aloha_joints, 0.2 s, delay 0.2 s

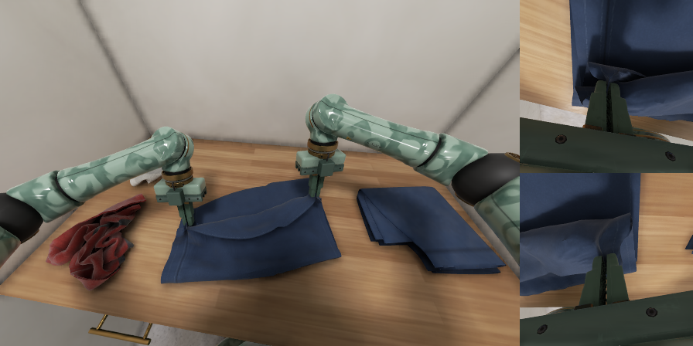R joints 88 32 -78 92 141 -132 101, 476 -156 926, -26 -3 -97, 15 -99 -1, 4. L joints 74 41 -71 103 141 -134 112, 413 197 879, -38 -1 -92, 1 -100 1, 3. Torso joints 279. Base. Head 0 46. Camera 171 0 1315, 70 0 -72, 0 -100 0
[1.296, 0.724, -1.246, 1.796, 2.469, -2.344, 1.949, 0.03, 1.529, 0.552, -1.361, 1.611, 2.454, -2.311, 1.764, 0.03, 0.279, 0.000, 0.000, 0.000, -0.001, 0.799]

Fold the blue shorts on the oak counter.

[1.298, 0.671, -1.266, 1.664, 2.490, -2.373, 1.891, 0.00, 1.482, 0.460, -1.346, 1.386, 2.396, -2.327, 1.634, 0.02, 0.279, 0.000, 0.000, 0.000, -0.001, 0.801]
